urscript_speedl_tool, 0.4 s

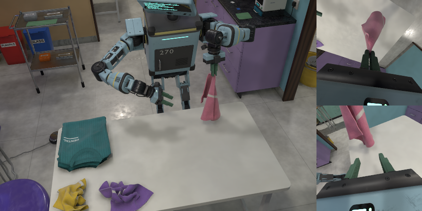R 21 1150 1373, 86 51 -2, -2 0 -100, 55. L 262 986 1398, 4 98 -20, 94 3 33, 4. Base. Camera 2172, -3 65 76, 100 5 0

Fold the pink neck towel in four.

speedl(in_tool([0.000, 0.000, 0.000, 0.00, 0.00, -0.01]), a=5) # right
rq_move(127) # right
speedl(in_tool([0.000, 0.000, 0.000, 0.00, 0.00, 0.00]), a=5) # left
rq_move(255) # left
set_base([0.000, 0.000, 0.000])
